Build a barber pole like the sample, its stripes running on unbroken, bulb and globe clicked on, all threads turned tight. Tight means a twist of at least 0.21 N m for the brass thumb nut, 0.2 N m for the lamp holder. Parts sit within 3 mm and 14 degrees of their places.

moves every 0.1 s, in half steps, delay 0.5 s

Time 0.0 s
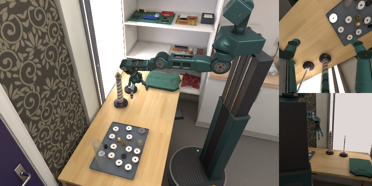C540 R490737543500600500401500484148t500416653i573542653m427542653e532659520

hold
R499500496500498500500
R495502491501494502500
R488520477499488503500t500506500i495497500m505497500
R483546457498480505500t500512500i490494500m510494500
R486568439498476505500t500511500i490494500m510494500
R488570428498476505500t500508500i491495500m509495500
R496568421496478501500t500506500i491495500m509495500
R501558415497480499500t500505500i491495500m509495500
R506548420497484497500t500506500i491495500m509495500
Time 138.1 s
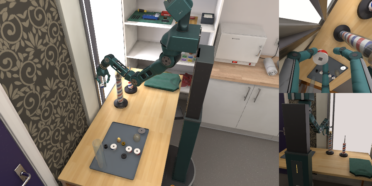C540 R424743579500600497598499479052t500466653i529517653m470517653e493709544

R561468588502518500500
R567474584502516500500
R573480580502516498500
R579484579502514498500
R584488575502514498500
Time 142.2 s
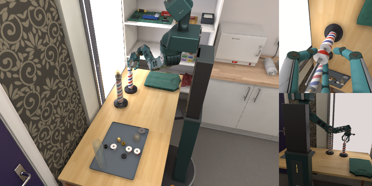C540 R478753644467593487575518437052t500466652i529517653m470517653e526701576

R500512500t500495500i506503500m496502500
R500504500500498500500t500494500m495503500
hold
hold
hold
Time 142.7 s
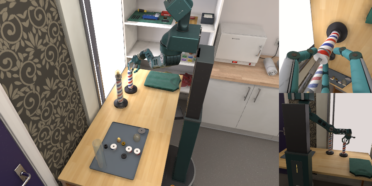C540 R477760644459590484574523436052t500466652i529517653m471517652e528698579

hold
R512490502
R526480504500498500500t500503500i497498500m502499500
R550470494502492500500t500504499i495497499m505497499
R568466476504484500500t500515496i481489493m519489494
R568480446504476500500t500502500i497498499m503499500
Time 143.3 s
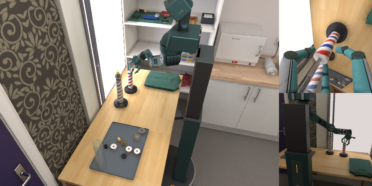C540 R477761644459590484574523437064t500459652i535520653m466520652e528696580

R553496420506468498500i505503502m495503502
R531514400506462496500t500494502i509505503m491505503
R511524394506462494500
R495532392504462494500
R487534392502462496500
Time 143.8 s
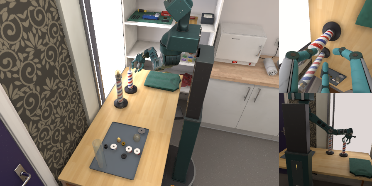C540 R489755642460590483579524444040t500469650i524514649m476514650e534702577

R483532394502464496500
R481530394504466496500
R479528394504466496500
R477528394502466496500
R475526394502466496500
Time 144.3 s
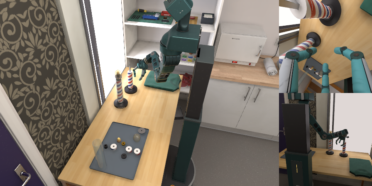C540 R494760615471593477594523474056t500463652i532518652m468518653e537718560

R477524394502464496500
R477522394502464496500
R477520394504466498500
R477518392504466500500
R477516392502464500500
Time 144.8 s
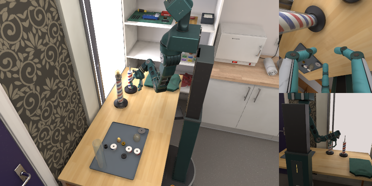C540 R489768587482595473598520505057t500463652i532518652m468518653e535727542

R475516392502462498500
R475516392504462500500
R477514392504464502500
R479514392504464502500
R479516392504462502500
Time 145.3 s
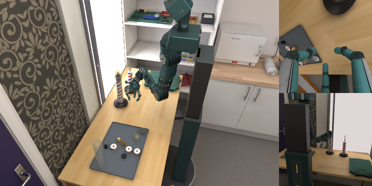C540 R483773558494596473591516537057t500463652i532518652m468518653e536732525

R481516392504462502500
R483518392506462504500
R487522392506464506500
R491524394504464506500
R493526396504462504500
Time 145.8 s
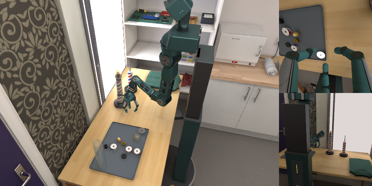C540 R478778529503597478573513567057t500463652i532518652m468518653e540733514

R495530398506462506500
R499534400506464508500
R503538404506464508500
R505542406508464508500
R507548412508466508500
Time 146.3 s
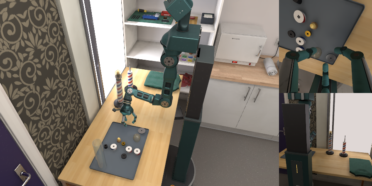C540 R474783501507599485545510589057t500463652i532518652m468518653e543734511

R507550422506468508500
R504546444504476506500
R504538464502486504500
R502530482502492504500
R500522492
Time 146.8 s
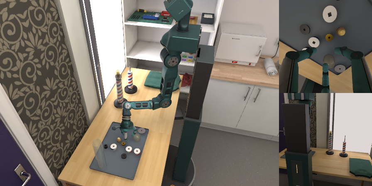C540 R475793475504600496512504599057t500463652i532518652m468518653e540733510

R500512496
R500504498
hold
hold
hold
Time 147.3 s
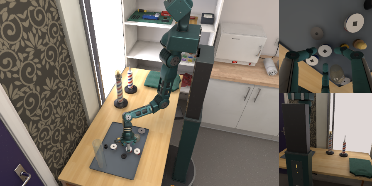C540 R476804464500600501495499600057t500463652i532518652m468518653e535733508

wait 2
R498508500
R498516500
R498522500
R498526500
R500522500
R500514500t500502500i498499500m503498500
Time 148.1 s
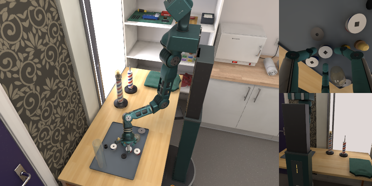C540 R476805464500600500495500600057t500463652i532518652m468518653e535733507

R500506500498498498500t500504500i496498500m505497500
R500502500t500504500
R500500500500500500500t500504500i496498500m504497500
Rt500504500i496498500
Rt500509497i488493496m512493495
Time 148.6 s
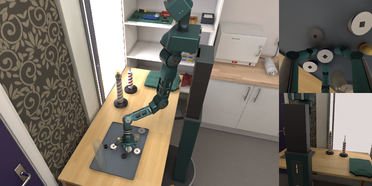C540 R476810464500600500495500600057t500463652i532518652m468518653e533733507

Rt500519492i476486488m525486487
R500498500t500521491i474485486m527484485
R500486500t500519492i476486488m525486487
R498470506500494502500t500518493i477487489
R492458530504476504500i478487489m523486488
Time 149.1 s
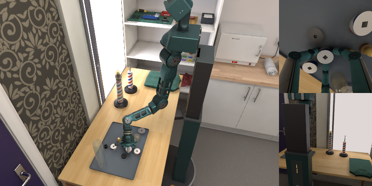C540 R476811464500600500495500600045t500469652i527515652m474515653e532733506

R486454556506458508500t500517493i479488489
R479462578508448512500i479488490m522487489
R477474590508446514500t500516494
R477484596510448514500
R479490602512454514500i480488490
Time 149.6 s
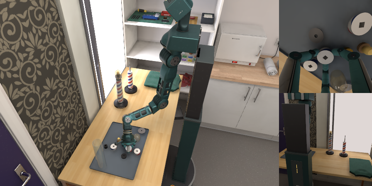C540 R476808464500600500493500600040t500472651i524514651m476514651e533733507

R483496606512460512500
R487500610514464512500
R491502612516470510500m521488490
R497504612516472508500
R501502612518474508500
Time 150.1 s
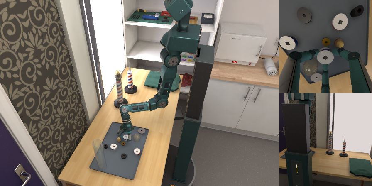C540 R471799484488599503452491587040t500471651i524514651m476514651e534733509

R505502612518474506500
R511498612518474504500
R513496612518474502500
R513490610518472500500
R513486610518468500500
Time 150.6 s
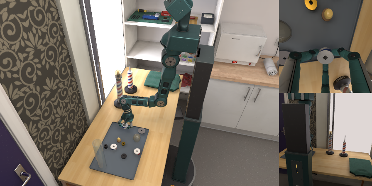C540 R467799513476597508429477566040t500471651i524514651m476514652e534733512

R513478608516466498500
R511472604514466496500
R507462600514466494500
R505456596512464492500
R503448594510462492500
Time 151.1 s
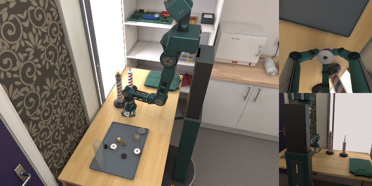C540 R470798543469594515416466543040t500471651i524514651m476514652e533733515

R501440592508460492500
R499434588506460492500
R501428586504460490500
R501424582504460490500
R501422578504460490500
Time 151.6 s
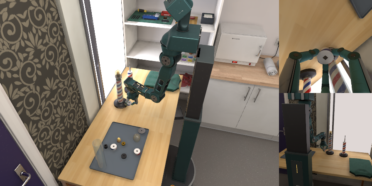C540 R473789569468593515407466511040t500471651i524514651m476514652e528731523

R504420574504460488500
R506416572502460488500
R506414572502458488500
R506414570502458488500
R506414570504456486500
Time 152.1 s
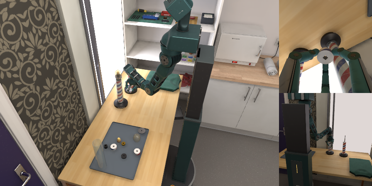C540 R474771593471595507407473475040t500471651i524514651m476514652e519726537

R504416572504454486500
R502418574504452486500
R499422576504448484500
R495432580506446484500
R491444578508448486500
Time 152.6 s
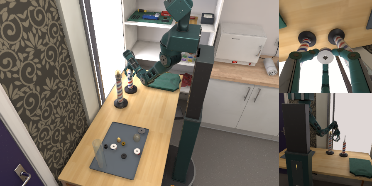C540 R475749612480598500421483441040t500471651i524514651m476514652e510715553

R490470562506458490500
R488496542506470494500
R492516522504484498500
R496520508502494500500
R498514502
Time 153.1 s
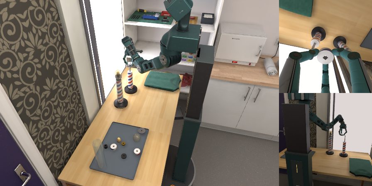C540 R476729632495600497454495411040t500471651i524514651m476514652e504698569

R500506500
hold
hold
hold
Rm520487491
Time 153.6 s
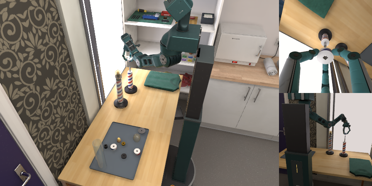C540 R474727643501600500476500403040t500471651i524514651m476514652e503691573

hold
hold
R498506500502498502500t500515494i481489491m520487490
R496514498502496502500m519488491
R498522498t500514495i482490492m519488491
R498526500m518488491
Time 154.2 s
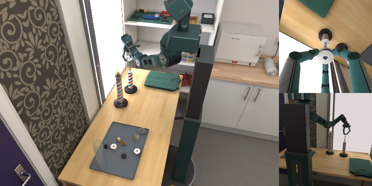C540 R474728643500600500476500403040t500471651i524514651m476514652e503691573

R500536500
R500546500
R500550500i483490492m518488491
R500548500m518488492
R500546498m518488492
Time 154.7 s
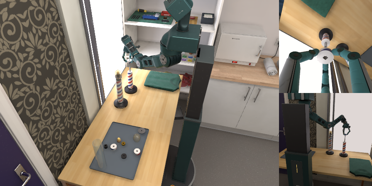C540 R473730643500600501478501402040t500471651i524514651m476514652e504693572

R500546498t500513495m517488492
R500548500m517488491
R500550500m517489492
R500542500m517488492
R500528500t500510496i487493494m513491494
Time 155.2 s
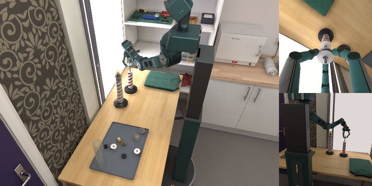C540 R473742643500600501478500402040t500471651i524514651m476514652e505696570

R500512500t500504499i495497499m505497499
Rt500499500i501500500m499500500
R500500500t500499500
Rt500498500i501501500m499501500
Rt500498500i502501500m498501500
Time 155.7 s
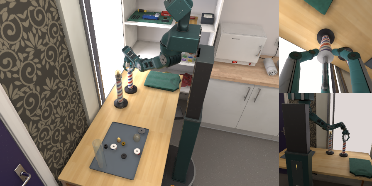C540 R473755642500600500478500403040t500471651i524514651m476514652e505698569

Rt500495500i504502500m494503500
Ri505503500
hold
R500496500
R500484500t500499501
R500466500i500500501
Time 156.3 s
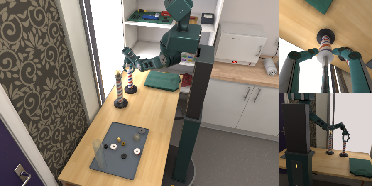C540 R473756642500600501478501402046t500468652i527515652m473515652e505698569

R500438500500498500500
R498412498
R494400496
R482402490500496500500
R454420474500490500500
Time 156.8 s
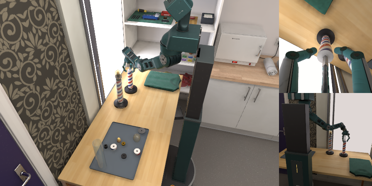C540 R473755643500600501478501403056t500464652i532518652m468518652e505698569

R426442458500484500500
R412456445502482500500
R412462437502482500500
R416468431502480500500
R420474427500480502500
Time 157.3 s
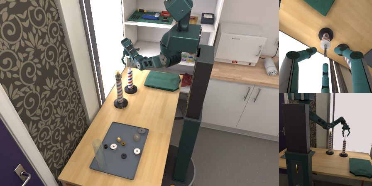C540 R472733642499600501479501402057t500463653i532518653m468518652e503695571

R427480421500480502500
R431484416502482500500
R437492410502482500500
R443500404500482500500
R455512400500484500500
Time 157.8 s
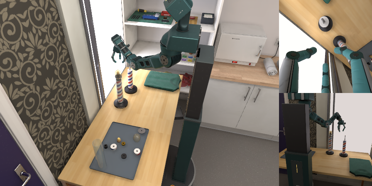C540 R450721627499600503496503400057t500463653i532518653m468518652e492691565

R467522396502484500500
R479532396502486498500
R491540398502488498500
R501548400502488498500
R509552402500488498500
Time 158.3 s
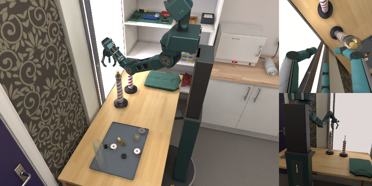C540 R432718604498600504513504401057t500463653i532518653m468518652e483693552

R515554404500490496500
R519556406500490496500
R523558406500488498500
R527558408500488498500
R529556408500488496500
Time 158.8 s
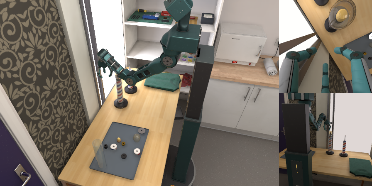C540 R427727577498600506525507404057t500463653i532518653m468518652e485706535

R531556408500486496500
R533554410498484498500
R535554410498484498500
R537554410498484496500
R541554410498484496500
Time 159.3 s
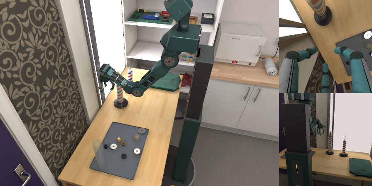C540 R433742552500600507535507407057t500463653i532518653m468518652e495718520

R545552412498482498500
R547552414498480498500
R551552414498480496500
R553552416498478496500
R555552418498478498500
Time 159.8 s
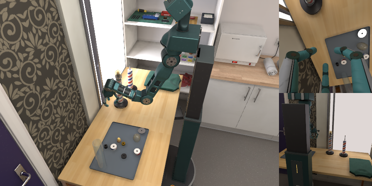C540 R442756527501600507548506413057t500463653i532518653m468518652e510727510

R557552420498478498500
R561552422498476498500
R563552422496476498500
R563552424496476500500
R561552424496474500500
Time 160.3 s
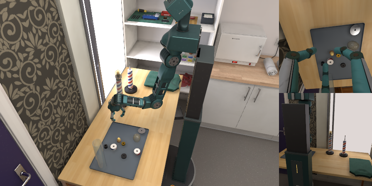C540 R455770504503600507564504423057t500463653i532518653m468518652e525731505

R563552424494474500500
R562552426494474500500
R560554430494476500500
R556552436492478500500
R542542452494482500500
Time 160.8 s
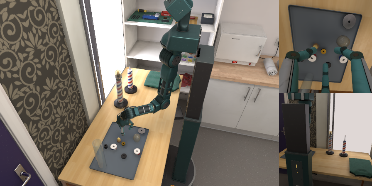C540 R471784483502600506579502438057t500463653i532518653m468518652e537733507

R528532468496488500500
R516526480496494500500
R510520488
R504512496498498500500
hold
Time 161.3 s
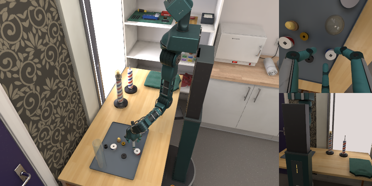C540 R487798464500600503591501458057t500463653i532518653m468518652e541733508

hold
hold
hold
hold
hold
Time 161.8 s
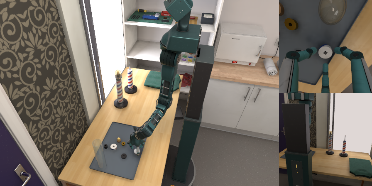C540 R491805459500600500593500464057t500463653i532518653m468518652e541733508

R500508498
R500516498
R500522498
R500524500
R500520500
R500514500t500504500i497498500m502499500
R500508500t500506500i495497500m504498500
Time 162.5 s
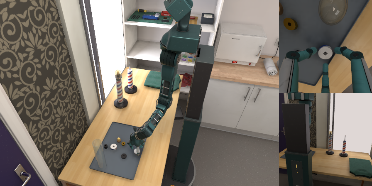C540 R491806459500600500593500464057t500463653i532518653m468518652e541733508

Rt500506500i495497500m504498500
Rt500504500i496498500m504498500
Rt500503499i496498499m503498499
Rt500510497i487493495m512493496
Rt500516494i481489491m518489492
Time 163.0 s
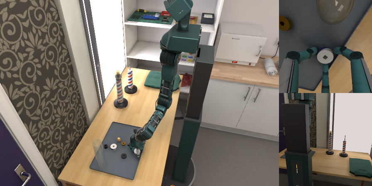C540 R491811459500600500593500464053t500466653i530517653m469518652e540733507

R500498500t500514495i483490492m516491493
R500484500t500511496i486492494m513492495
R498468504t500509497i488493496m511494496
R488446522502506498500t500508497i490494496m510494496
R476430542504512498500t500507498i491495497m509495497
